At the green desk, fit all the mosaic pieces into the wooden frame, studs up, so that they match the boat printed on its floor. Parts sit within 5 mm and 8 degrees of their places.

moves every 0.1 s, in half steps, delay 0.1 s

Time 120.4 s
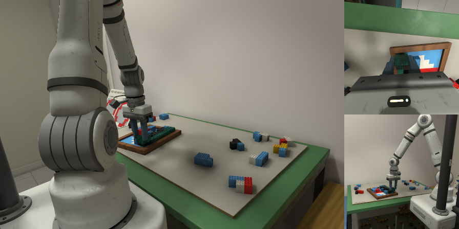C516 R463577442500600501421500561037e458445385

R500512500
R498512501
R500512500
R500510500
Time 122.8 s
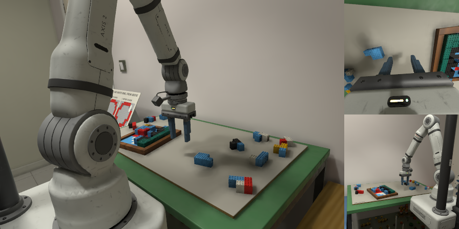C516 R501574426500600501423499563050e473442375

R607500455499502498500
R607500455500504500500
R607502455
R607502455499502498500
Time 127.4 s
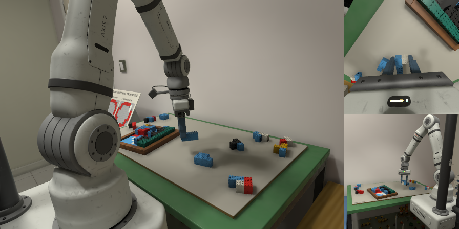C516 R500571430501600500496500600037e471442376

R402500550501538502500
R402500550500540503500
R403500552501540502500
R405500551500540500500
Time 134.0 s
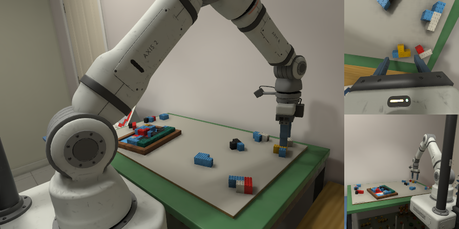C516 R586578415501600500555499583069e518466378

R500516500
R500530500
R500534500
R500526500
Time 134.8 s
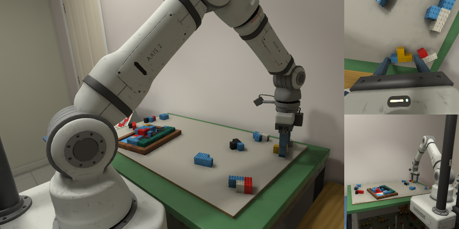C516 R586585415501600500555499583069e520469380

R500498500500500500480
hold
R500500500
hold
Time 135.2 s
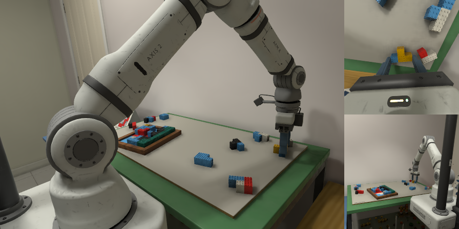C516 R586585415501600500555499583057e520470380

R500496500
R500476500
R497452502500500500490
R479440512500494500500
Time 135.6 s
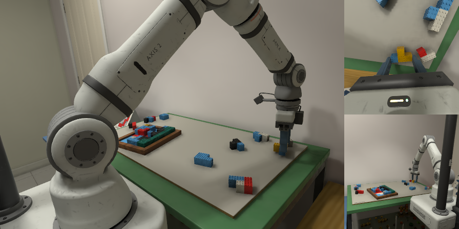C516 R586582415501600500555499583057e520469380

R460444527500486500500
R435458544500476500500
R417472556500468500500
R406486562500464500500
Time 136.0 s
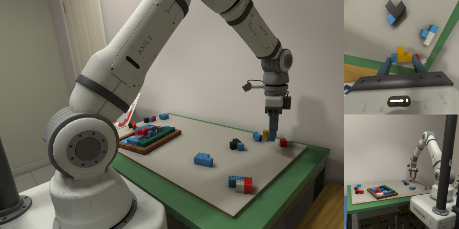C516 R576572422501600500545499589057e512462380

R403494565501464502500
R403498565500464503500
R404498566500464500500
R403500567500464500490
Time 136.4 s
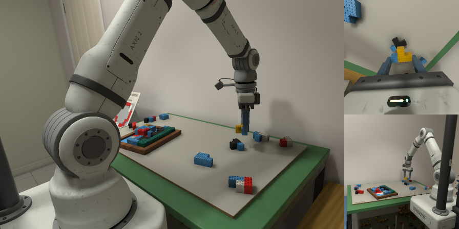C516 R556571435501600500520500598057e501457384

R402500566501464502490
R403500565501464502490
R403498565500464500500
R404498566500464500500
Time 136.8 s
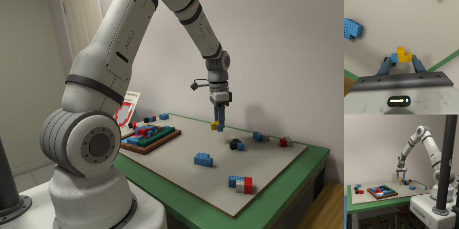C516 R536571449501600501495499600056e492455390

R404500566501464502500
R404500566501464502500
R403500565500464500500
R402498566500464500500
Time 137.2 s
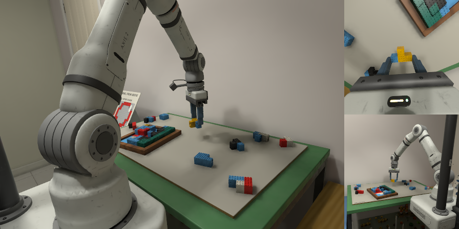C516 R517571463501600501469500595056e483455396

R403500565500466503500
R404500566500464503500
R404500566501464502500
R404500566502464499500
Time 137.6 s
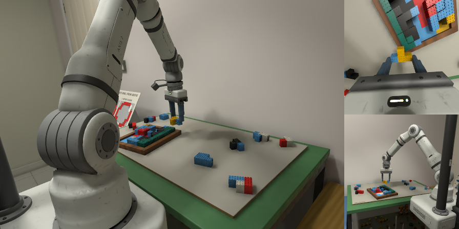C516 R497571476500600500446500584056e475458403

R405502563500464500500
R409506562500466500500
R417510556501470502500
R437516543501476502500
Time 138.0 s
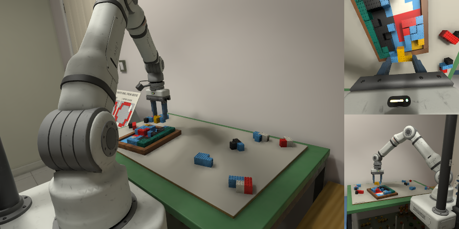C516 R478572489501600500427500569056e466462411

R458518528501484502500
R480514513
R492504506500498500500
hold
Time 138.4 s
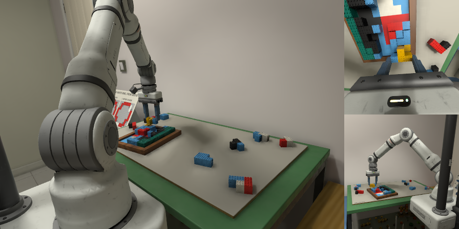C516 R470575495500600501421500561056e462466416

R502500499
hold
hold
hold
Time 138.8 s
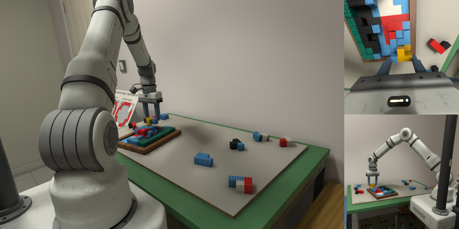C516 R470575494500600501421500561056e462466416

R502498499
hold
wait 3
R500504500
R500510500
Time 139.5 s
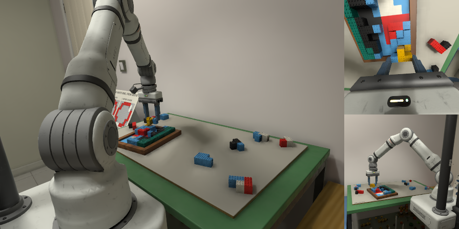C516 R470575494500600501421500561056e462466416

R500512500
R500512500
R499510498
R499512498
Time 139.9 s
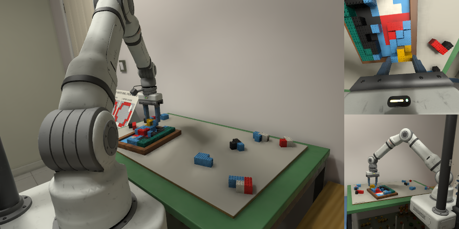C516 R470577494500600500421500561056e462467417

R499512498
R500512500
R500510500
R500510500
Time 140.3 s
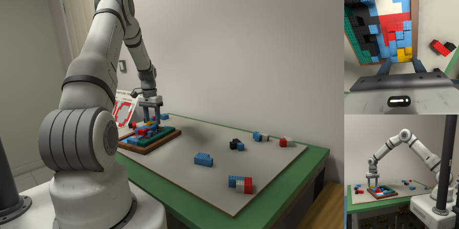C516 R470580494500600500421500561056e462468418

R499512498
R500512500500500500510
R500508500500500500506
hold
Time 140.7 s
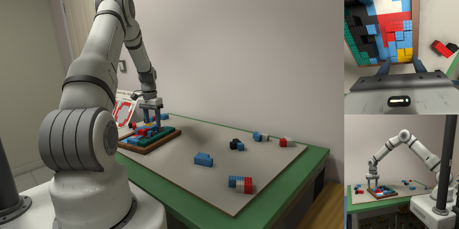C516 R470582494500600500421500561063e462469419

hold
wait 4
R498498501
hold
hold
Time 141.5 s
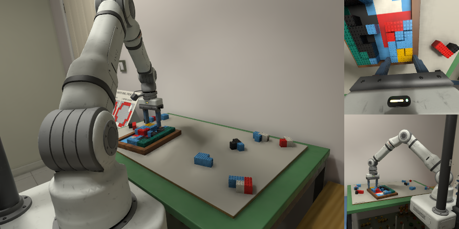C516 R470582494500600501421500561062e462469419

hold
R500482500
R500464503
R505460519503502498500
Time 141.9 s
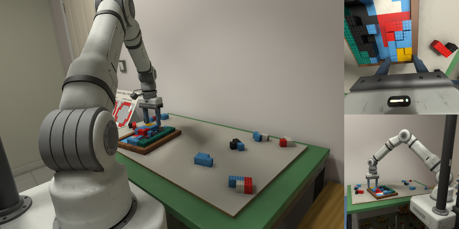C516 R470581494500600500421500561062e462469418

R508470539505504496488
R514480566506508495500
R519486585508510494500
R521494593509510493500
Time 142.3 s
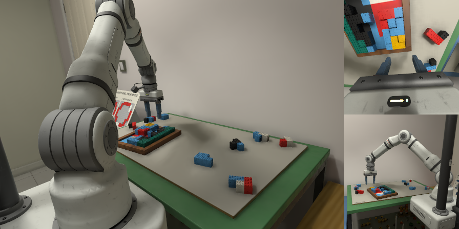C516 R472574504503600504423500564055e462470419

R523500597511510491500
R523502597511512491500
R522502595511512491500
R521506591509510493500
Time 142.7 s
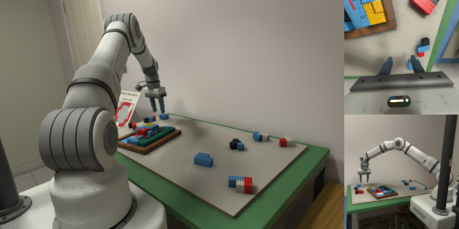C516 R477574524509599510429500570050e463483429

R519510585509508493500
R516518564507508492500
R509520544
R505514522503502498500
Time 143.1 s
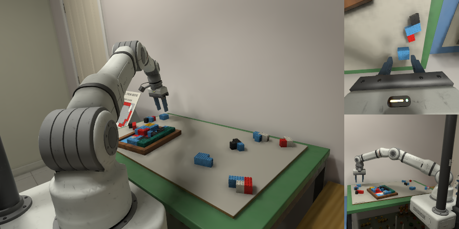C516 R480576538514598513433500574050e463502438

hold
hold
hold
R500514500
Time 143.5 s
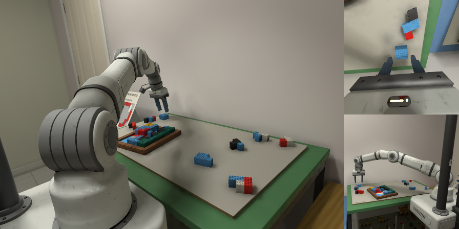C516 R481578540515598515433499575050e463507440

R500528500
R500534500
R500526500
R500516500
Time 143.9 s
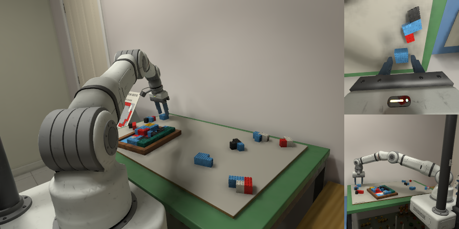C516 R481583541515598514433499575050e464509441

R500508500500500500480
hold
hold
hold
